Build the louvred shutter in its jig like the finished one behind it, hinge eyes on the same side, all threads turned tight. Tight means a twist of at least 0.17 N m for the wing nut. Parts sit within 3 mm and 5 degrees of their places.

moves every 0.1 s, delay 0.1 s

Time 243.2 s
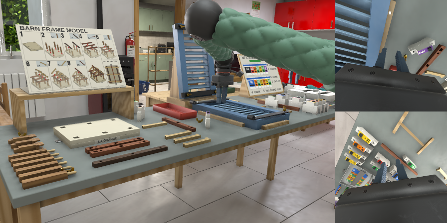C514 R682552666500600500400500496027e805507636 L562567585501600499427500431027e527482467

L446500493500483501500e495508489
L456512494500486501500
L471531495500491500500
L486537497500495500500
L494532498e498515511
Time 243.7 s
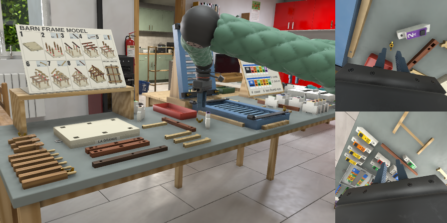C514 R682552666500600500400500496027e805507636 L540576582501600499446500416027e524487460

L499518499
L501506499
hold
hold
hold
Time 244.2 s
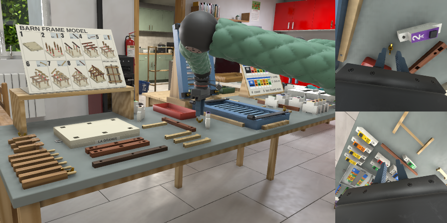C514 R682552666500600500400500496027e805507636 L539583582500600499447499415027e523491461

L500499499
hold
L501499499
hold
L500499499
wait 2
L500504499501499500494
L500509499
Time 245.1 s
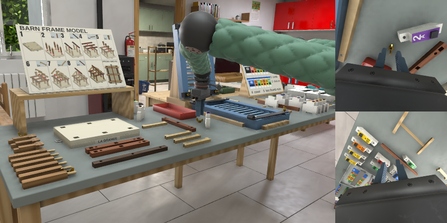C514 R682552666500600500400500496027e805507636 L539584582500600500447500415027e523491461

L500512499500498500500
L500513499500497500500
L500512499501497500500
L500509499
L500505498500499500500
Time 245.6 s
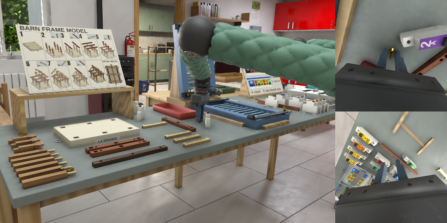C514 R682552666500600500400500496027e805507636 L539590582500600500450500413021e523495462

hold
L500499499
L500499499500500500479
hold
hold
hold
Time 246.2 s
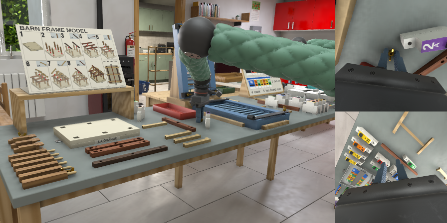C514 R682552666500600500400500496027e805507636 L539591582500600500451500413014e523495463

L500496499e501500506
L500487499e502495505
L500475499e502492501
L500459500e503487500
L502450502500501500500e505483502
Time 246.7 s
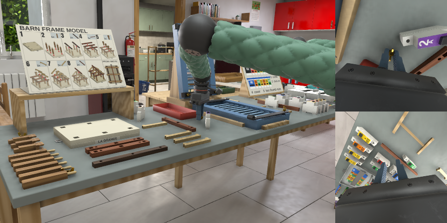C514 R682552666500600500400500496027e805507636 L539584582500600500451500413014e523490461

L509453515500505500500e508484517
L517465530500510500500e511489535
L523482542500514500500e513495549
L525494547500516500500e514503555
L526499549500517500500e516507558
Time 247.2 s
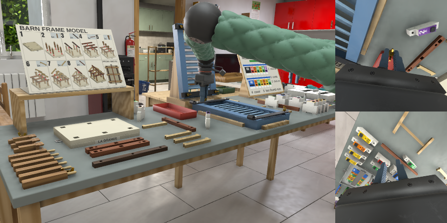C514 R682552666500600500400500496027e805507636 L546567596500600500438500422014e529484476

L526498549501516500500e519507557
L527498548501516501500e521508556
L527498547501516501500e522511555
L526499548501516500500e524513554
L526499549501517500500e528514556
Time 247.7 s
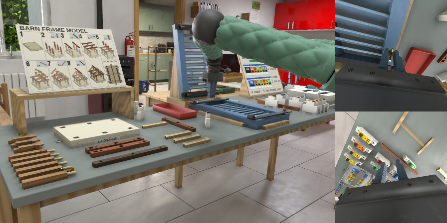C514 R682552666500600500400500496027e805507636 L558567620499600500419499441014e536486497

L525500548500516500500e530516554
L526498548501516500500e533516555
L527498548501517500500e536517554
L527498548501517500500e539520553
L526499548501516500500e543521554
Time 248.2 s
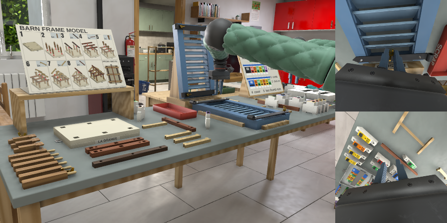C514 R682552666500600500400500496027e805507636 L573567650500600500404500471014e554492528

L525499547501516501500
L525500546501515501500
L523503542501514500500
L515509528501510500500
L507515513501505501500e525521522
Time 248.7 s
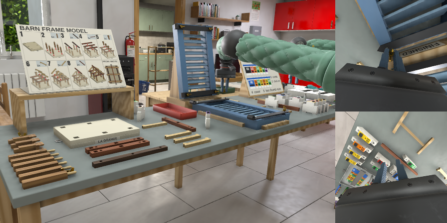C514 R682552666500600500400500496027e805507636 L585568673500600500400500496014e571499546

L501511502e515514514
L500503499500500500500
hold
hold
L500501491
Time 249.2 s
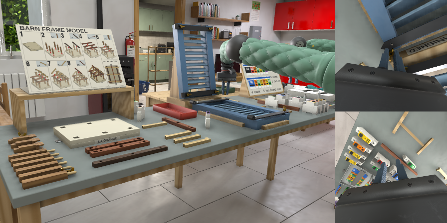C514 R682552666500600500400500496027e805507636 L587573677500600500400500501014e575502550

L501503485
L500503487
L500503493
L500503497
L500503500
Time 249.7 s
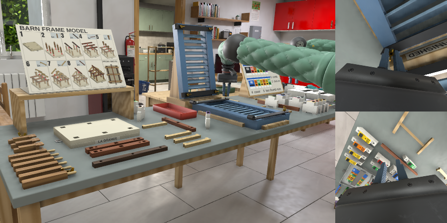C514 R682552666500600500400500496027e805507636 L587575672500600500400500501014e571502546

L500502501
L500501500
L500501499
L500501498501504500500
L500501497500523500500e507512506
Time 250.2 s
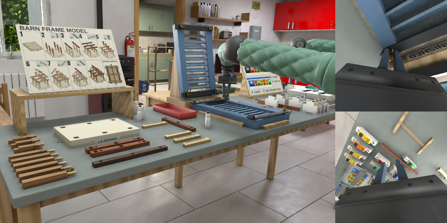C514 R682552666500600500400500496027e805507636 L587577673500600500400500501014e571504547

L500499497500544500500
L500499497500556500500e507514508
L500499497500554500500
L500497497500535500500
L500495497499514500500
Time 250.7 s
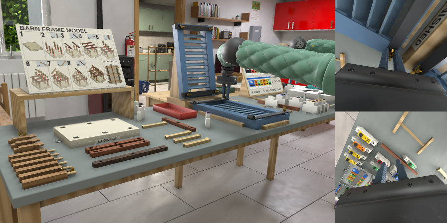C514 R682552666500600500400500496027e805507636 L587577673500600501429500571014e570506546

hold
hold
R495499488500498500494
R488502477500496500500
R480505464500494500500
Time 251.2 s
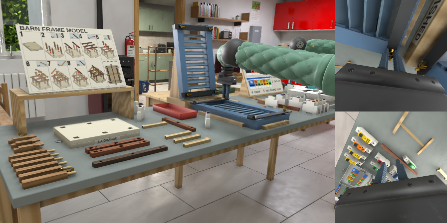C514 R681552663500600500400500494027e804507637 L587577673500600500433500574014e570506546

R476507456500493500500
R473507451500492500500e476498510
R473508449500492500500e474496510
R473508450500492500500
R473508450500492500500
